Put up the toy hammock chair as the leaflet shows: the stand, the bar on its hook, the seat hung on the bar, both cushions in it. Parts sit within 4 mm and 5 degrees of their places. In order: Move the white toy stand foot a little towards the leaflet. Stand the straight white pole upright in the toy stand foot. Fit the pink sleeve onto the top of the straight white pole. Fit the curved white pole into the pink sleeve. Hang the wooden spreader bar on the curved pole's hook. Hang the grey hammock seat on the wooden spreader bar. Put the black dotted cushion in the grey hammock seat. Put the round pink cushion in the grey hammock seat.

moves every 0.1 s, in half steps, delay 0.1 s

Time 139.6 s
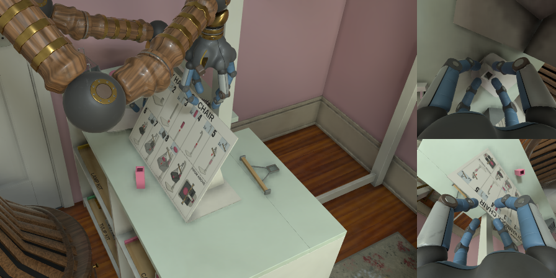C540 R506677502500600500446500584057t500461679i538500678m500538678r462500678e452621414 L453746579484597480515482403042t500531679i531500679m501469678r469500679e383637543

L502448510502502498500e507488484
L501466506
hold
hold
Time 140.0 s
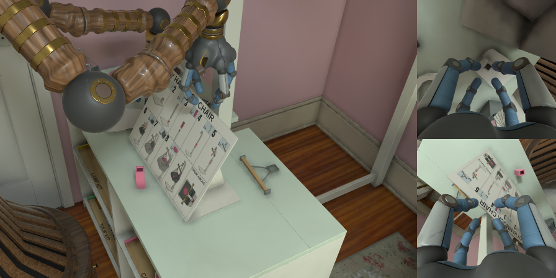C540 R506677502500600500446500584057t500461679i538500678m500538678r462500678e452620414 L454738581486597481514483402042t500531679i531500679m501469678r469500679e383636538

hold
hold
hold
L498490511t500503500i503500500m499497500r497500500
L498482523
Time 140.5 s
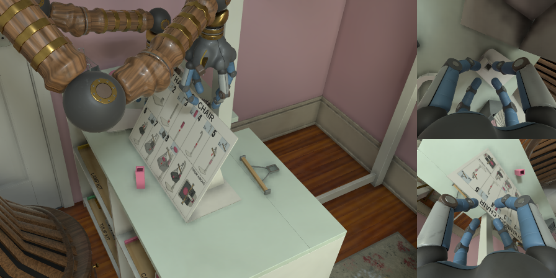C540 R506677502500600500446500584057t500461679i538500678m500538678r462500678e452620414 L455738581485597481514483402043t500531679i531500679m501469678r469500679e383635538

L498470541
L501460557500502498500
L507458574503508495500
L513458587507514495500
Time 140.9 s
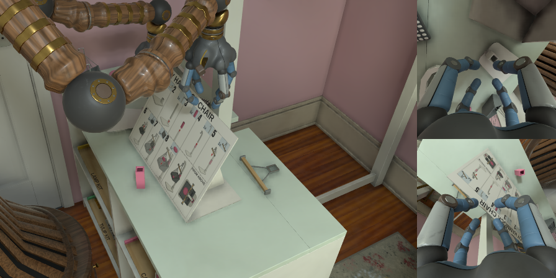C540 R506677502500600500446500584057t500461679i538500678m500538678r462500678e452620414 L455731591486597482512483402048t500534679i534500679m500466678r466500679e386634543

L521464594508520490500
L527470595510526488500
L531476596512528487500
L531476594511528486500e524482550
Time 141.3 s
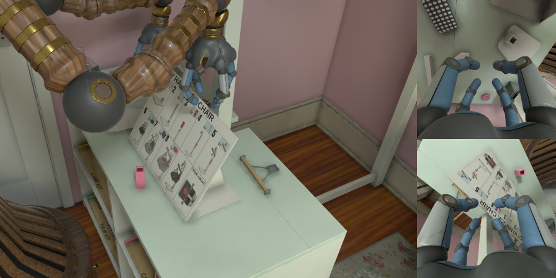C540 R506677502500600500446500584057t500461679i538500678m500538678r462500678e452621414 L461724612491599490494490401048t500534679i534500679m500466678r466500679e390632554

L527478586511526486500
L525478575510522488500
L516486552509516492500
L509490533505510495500
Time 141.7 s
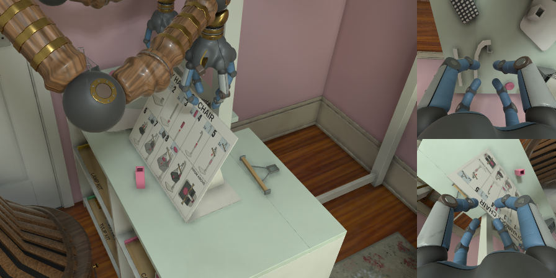C540 R506677502500600500446500584057t500461679i538500678m500538678r462500678e452621414 L467720629498600497477497403048t500534679i534500679m500466678r466500679e393629561

L501494514503504495500
L498496502
hold
L498498500500500500500
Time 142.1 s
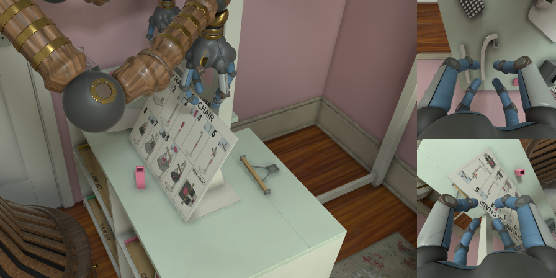C540 R506677502500600500446500584057t500461679i538500678m500538678r462500678e452621413 L469719633500600500473500404048t500534679i534500679m500466678r466500679e393629563

hold
hold
hold
L494498501 B500500499
